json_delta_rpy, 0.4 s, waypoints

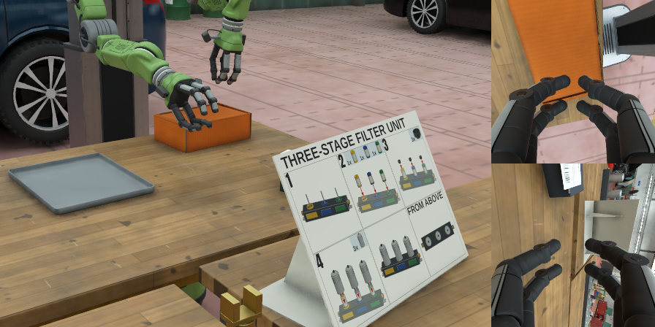R 688 -269 163, 91 2 -42, 42 1 91, 29, tips 19 -23 147, 18 23 147, -18 23 147, -18 -23 147. L 448 15 182, -20 -4 -98, -95 27 18, 9, tips 18 13 147, 18 -11 147, -18 -15 147, -18 13 147. Base. Camera 1858 -1330 602, -66 68 -33, 71 70 3

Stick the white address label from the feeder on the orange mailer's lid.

{"right": {"position": {"x": 1.1, "y": -0.5, "z": -1.0}, "rotation": {"roll": 0.0, "pitch": 0.2, "yaw": 0.0}, "thumb": {"thumb_x": 0.0, "thumb_y": -0.1, "thumb_z": 0.0}, "index": {"index_x": 0.0, "index_y": -0.2, "index_z": 0.0}, "middle": {"middle_x": 0.0, "middle_y": -0.4, "middle_z": 0.0}, "ring": {"ring_x": 0.0, "ring_y": -0.1, "ring_z": -0.1}}, "left": {"position": {"x": 1.2, "y": -0.7, "z": -0.6}, "grip": 0.00, "thumb": {"thumb_x": 0.0, "thumb_y": -9.7, "thumb_z": 0.0}, "index": {"index_x": 0.0, "index_y": 7.5, "index_z": 0.0}, "middle": {"middle_x": 0.0, "middle_y": 9.3, "middle_z": 0.1}, "ring": {"ring_x": 0.0, "ring_y": -7.8, "ring_z": 0.1}}, "base": {"forward": 30.9, "left": -17.7, "turn_left": 10.1}}
